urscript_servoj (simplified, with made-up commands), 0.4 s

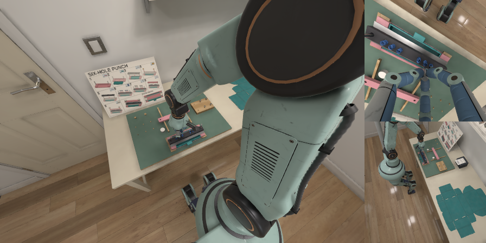R joints -9 7 129 -2 34 -79, 329 55 911, 0 0 -100, 1 100 0, 7, tips 0 -12 146, 10 5 146, -11 6 146. Torso joints 233. Base. Head -26 56. Camera 39 179 1469, 51 -25 -83, -44 -90 0
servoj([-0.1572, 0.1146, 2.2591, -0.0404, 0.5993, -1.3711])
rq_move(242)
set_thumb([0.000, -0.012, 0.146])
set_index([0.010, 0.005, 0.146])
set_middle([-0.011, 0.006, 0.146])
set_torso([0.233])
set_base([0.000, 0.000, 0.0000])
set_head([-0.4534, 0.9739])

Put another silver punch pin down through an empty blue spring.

servoj([-0.1569, 0.1202, 2.2595, -0.0404, 0.5941, -1.3712])
rq_move(255)
set_thumb([0.000, -0.005, 0.143])
set_index([0.004, 0.001, 0.143])
set_middle([-0.004, 0.001, 0.142])
